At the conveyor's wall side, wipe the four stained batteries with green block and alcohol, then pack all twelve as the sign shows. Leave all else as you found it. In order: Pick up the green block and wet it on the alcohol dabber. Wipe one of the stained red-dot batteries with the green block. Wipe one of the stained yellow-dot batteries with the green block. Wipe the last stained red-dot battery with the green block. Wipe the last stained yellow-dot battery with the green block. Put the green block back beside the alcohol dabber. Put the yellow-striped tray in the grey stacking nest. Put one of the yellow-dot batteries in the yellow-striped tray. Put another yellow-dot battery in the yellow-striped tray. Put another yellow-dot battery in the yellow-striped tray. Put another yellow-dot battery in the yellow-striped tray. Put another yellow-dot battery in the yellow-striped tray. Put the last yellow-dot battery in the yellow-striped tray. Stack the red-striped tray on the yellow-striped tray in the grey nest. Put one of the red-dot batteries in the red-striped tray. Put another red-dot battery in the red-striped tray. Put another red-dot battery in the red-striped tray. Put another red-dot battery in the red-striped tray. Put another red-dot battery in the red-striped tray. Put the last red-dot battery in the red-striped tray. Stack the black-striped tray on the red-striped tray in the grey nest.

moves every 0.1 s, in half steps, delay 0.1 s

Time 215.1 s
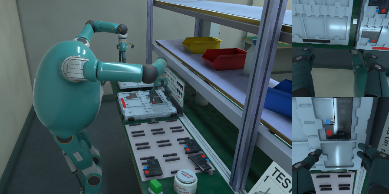C524 R526666602500600501597500526090t500444645i512552647m488551647e505600532 L463629677500600500523500403126t500576646i512426647m488426647e401573720

R534500378498500501500e490486397
R534500378e484488401
R534502378e479492405
R536498377e474488409
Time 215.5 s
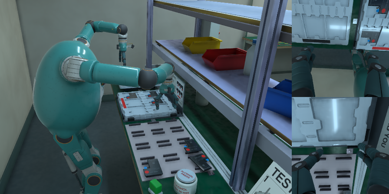C524 R533666575500600500597500526087t500447645i512552647m488551647e504598509 L463629677500600500523500403126t500576646i512426647m488426647e401573720

R534500378e470490417
R534500378500498500500e467488425
R534500378
R534500378
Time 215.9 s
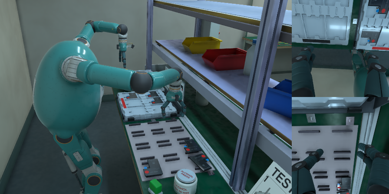C524 R541665549500600500596500527087t500447645i512552647m488551647e497595491 L463629677500600500523500403126t500576646i512426647m488426647e401573720

R535500379
R537500379
R537500379
R534498378e478490470
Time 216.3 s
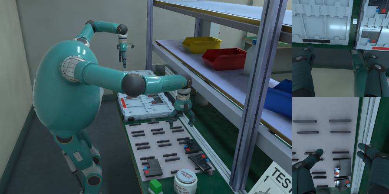C524 R549666523500600500596500527087t500447645i512552647m488551647e490594479 L463629677500600500523500403126t500576646i512426647m488426647e401573720

R533498380
R531498392499498498500
R528502410
R519510439
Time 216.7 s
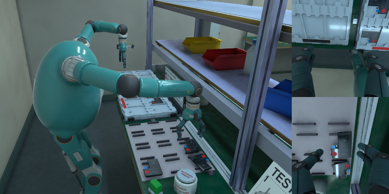C524 R556665498500600501596500528087t500447645i512552647m488551647e486593474 L463629677500600500523500403126t500576646i512426647m488426647e401573720

R509518469
R504514488498500501500
hold
hold
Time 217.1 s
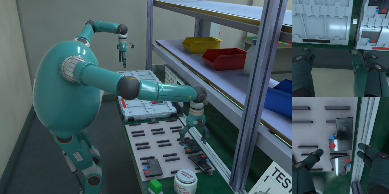C524 R558668492500600500596500528087t500447645i512552647m488551647e486595474 L463629677500600500523500403126t500576646i512426647m488426647e401573720

hold
hold
hold
R498514501502498499500t500498500i500503500m500503500
R498528501504496499500
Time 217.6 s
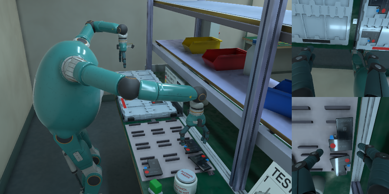C524 R558668492500600500596500528087t500447645i512552647m488551647e486595474 L463629677500600500523500403126t500576646i512426647m488426647e401573720

R498536501i500502500
R500532500
R499528498
R500524500
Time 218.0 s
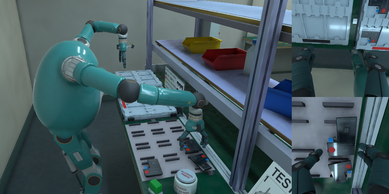C524 R558675492500600502596499529091t500445645i512554647m488554647e486598474 L463629677500600500523500403126t500576646i512426647m488426647e401573720

hold
R500506500
hold
hold
hold
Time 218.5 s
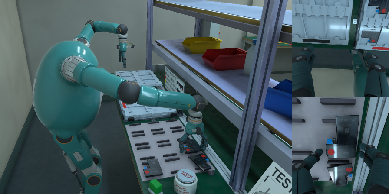C524 R558678492501600502596499529091t500445645i512554647m488554647e486600474 L463629677500600500523500403126t500576646i512426647m488426647e401573720

R498500501t500507500i500495500m500495500
hold
R497498499t500505500i500495500m500495500
R497500497i500495500m500495500
R497500499i500495500m500495500
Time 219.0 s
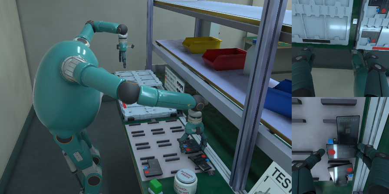C524 R557678492501600502596499529080t500451645i512549647m488549647e486600474 L463629677500600500523500403126t500576646i512426647m488426647e401573720

Rt500501500i500495500m500495500
Rt500503500i500495500m500495500
Rt500504500i500495500m500495500
Ri500495500m500495500
